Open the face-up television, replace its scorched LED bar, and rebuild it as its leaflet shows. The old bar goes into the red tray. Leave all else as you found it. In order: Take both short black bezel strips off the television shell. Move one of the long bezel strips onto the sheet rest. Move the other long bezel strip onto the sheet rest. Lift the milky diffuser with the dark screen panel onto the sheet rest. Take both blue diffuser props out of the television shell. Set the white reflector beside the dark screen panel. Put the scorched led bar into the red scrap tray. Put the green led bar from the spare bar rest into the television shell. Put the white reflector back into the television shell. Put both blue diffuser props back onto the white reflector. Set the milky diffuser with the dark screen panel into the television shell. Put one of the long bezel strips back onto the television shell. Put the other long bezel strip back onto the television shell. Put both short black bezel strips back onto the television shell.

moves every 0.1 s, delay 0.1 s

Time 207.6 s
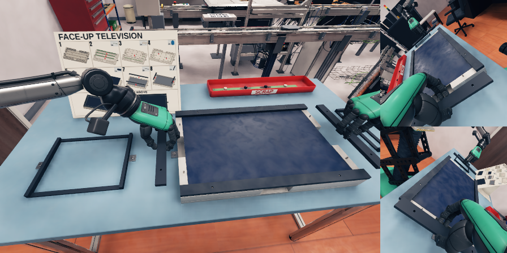C547 R618594334501600500400501490021t515527624i524563625m506563625r490542556l478542551e622539261 L485594323501600500401501489021t515472624i524436625m506436626r490457556l478458551e394536274 E494540

R479505506 L532506508
R489510503 L515510503
R497512500 L503511500
R500507500 L500507500
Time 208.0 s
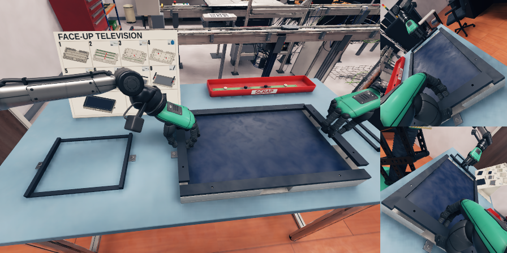C547 R613597336500600500400500490021t515527624i524563625m506563625r490542556l478542551e621539262 L494597325501600500401501489021t515472624i524436625m506436626r490457556l478458551e401537280 E494540

hold
R500501500
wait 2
L499500500501500500500
R500500500
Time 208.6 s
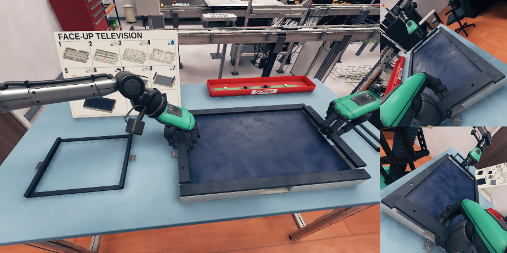C547 R613597336500600500400500490021t515527624i524563625m506563625r490542556l478542551e621540262 L494598325501600500401501488021t515472624i524436625m506436626r490457556l478458551e401537280 E494540

R500501499501500500500 L500500500502499500500
L500501500
hold
L500502500501500500500
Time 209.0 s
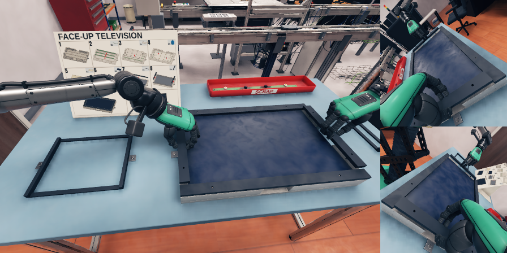C547 R613597336500600501400500490021t515527624i524563625m506563625r490542556l478542551e621540261 L494598326501600502401501488021t515472624i524436625m506436626r490457556l478458551e400537280 E494540

hold
hold
R500502500
R500503500 L500503500
R499504500 L499504500
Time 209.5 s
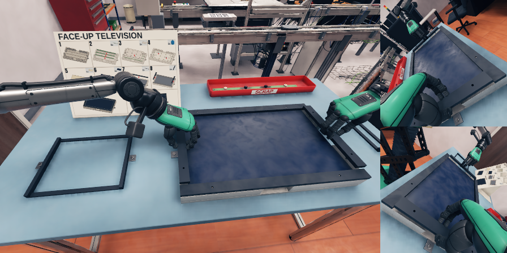C547 R613598336500600501400500490021t515527624i524563625m506563625r490542556l478542551e621540262 L494598326501600503401501488021t515472624i524436625m506436626r490457556l478458551e400537279 E494540

R499504500 L500504500
R500504500 L500504499
R500503500 L500504499
R500502500
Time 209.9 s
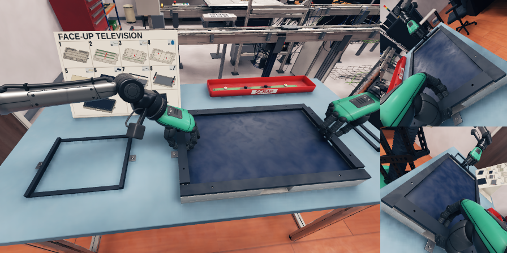C547 R613599336500600501400500490021t515527624i524563625m506563625r490542556l478542551e621540262 L494599326501600503401501488021t515472624i524436625m506436626r490457556l478458551e400538279 E494540

hold
hold
R500503500e500496500 L500503500
R500505500 L500505500
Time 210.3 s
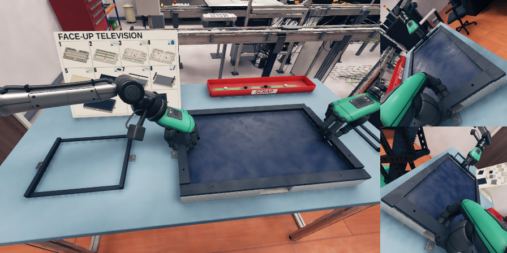C547 R613599336500600501400500490021t515527624i524563625m506563625r490542556l478542551e621539262 L494600326501600503401501488021t515472624i524436625m506436626r490457556l478458551e400538279 E494540

R500506500 L500506500
R500506499t500516496m500489496r500501500 L500505500
hold
hold
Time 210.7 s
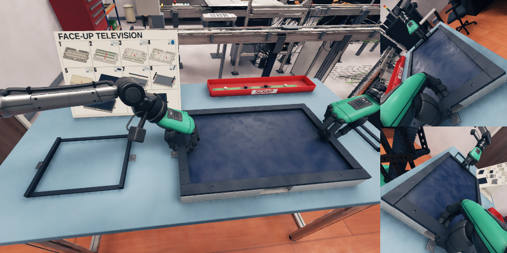C547 R613601336500600501400500490021t515527624i524563625m507562625r490542556l478542551e621539262 L494601326501600503401501488021t515472624i524436625m506436625r490457556l478458551e401539280 E494540

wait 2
R500502500t500513497i499495499m499493497 L500502500t501487496i499506498m500507497
R500500500t500504499i500498499m500497499 L500500500t500496499i500502500m500502499
Rt500499500i500501500m500501500 Lt500501500i500499500m500499500
Rt500499500i500501500m500501500 L499500500t500501500i500499500m500499500
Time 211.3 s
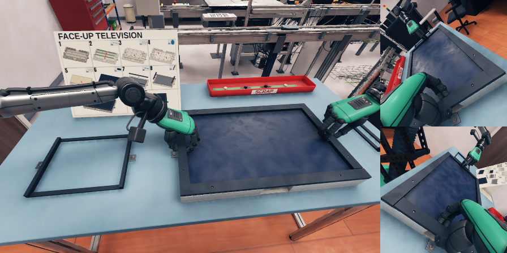C547 R613600336500600501400500490022t515525624i524563625m507562626r490543556l478542551e621539262 L494601325501600503401501488022t515473624i524436625m507435626r490457556l478458551e401539280 E494540

R500500500t500498500i500502500m500502500 L499500500t500502500i500498500m500498500
Rt500498500i500503500m500502500 L500500500t500502500i500498500m500498500
R500500500t500495500i500507500m500507500r500499501l500499501 L500500500t500505500i500494500m500494500r500501501l500501501
R500499500t500495500i500508500m500509500r500499502 L500499500t500506500i500493500m500493500r500501502l500500503
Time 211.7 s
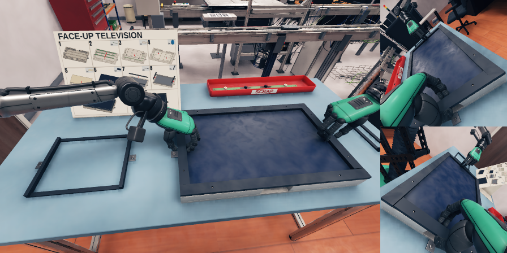C547 R613600336500600501400500490029t515523624i524567625m507566626r490543556l478542551e621539262 L494601325501600503401501488029t515476624i524432625m507432626r490457556l478458551e400538279 E494540

R500496500t500497500r500498506l501498505 L500496500r500502506l500501504
R500490500t500501500i500502500m500502500r500499504l501499503 L500490499t500501500i500499500m500499500r500501504l501502506
R500480499t500497500i500505500m499505500r500497504l501499506 L500480499t500505500i500495500m500495500r500502507e499487499
R500470499t500491500i500510500m499510500r500498503 L500470500t500510500i500490500m500490500l500501502e499483499
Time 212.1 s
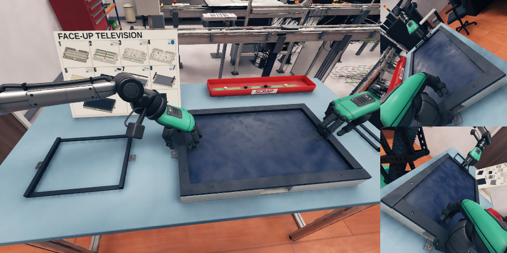C547 R613597336500600501400500490038t515520624i524573625m507573626r490541561l478540555e621539262 L494597325501600503401501488038t515480624i524427625m507427626r490459561l478460556e400538279 E494540

R500458499t500485500i500516500m500516500r500499503l500499504 L500458500t500515500i500484500m500485500r500501504l500500502e497480497
R500452500t500482500i500518500m500518500r500500502l500500502 L500452500t500518500i500482500m499483499e499480498
R500456500t500481500i500518500m500518500 L500456500t500518500i499485500m499482499e500481498
R500467500t500482498i500517499m500518499r500501502 L500468500t501518499i500483499m500482500e501486499
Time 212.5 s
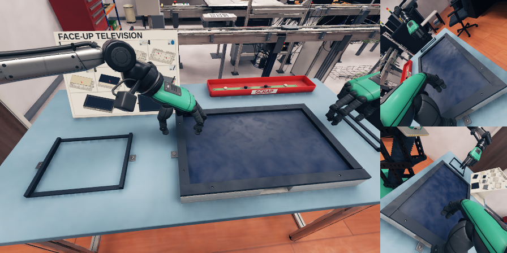C547 R613577336500600502400500490078t515501625i524594626m506594626r490539564l478539559e622535261 L494577326501600504401502488078t515500625i524406626m506407625r490460565l478460559e400529278 E494540

R500482500t500487498i500512499m500513499 L500482500t501513498m500487500r500500501
Li500492499
hold
hold
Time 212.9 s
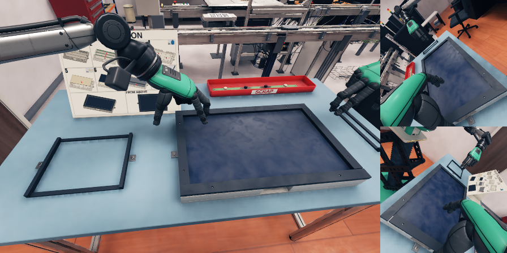C547 R613572336500600501400500490096t515488623i524605625m506606625r490540566l478539559e622534261 L494573326501600503401502488096t516512623i524395625m506394625r490460566l478460559e400527278 E494540

hold
hold
hold
hold
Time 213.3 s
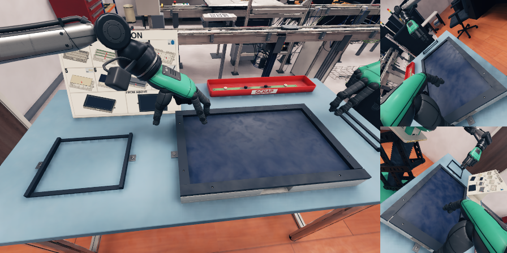C547 R613572336500600501400500490096t515487623i524604625m506606625r490540566l478539559e622534261 L494573326501600503401502488096t515513623i524396625m506394625r490460566l478460559e400527278 E494540

hold
hold
hold
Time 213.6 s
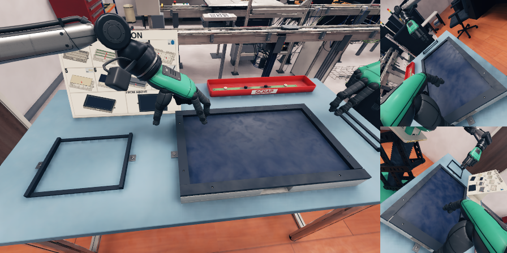C547 R613572336500600501400500490096t515487623i524604625m506606625r490540566l478539559e622534261 L494573326501600503401502488096t515513623i524396625m506394625r490460566l478460559e400527278 E494540

hold
hold
hold
hold
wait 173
done
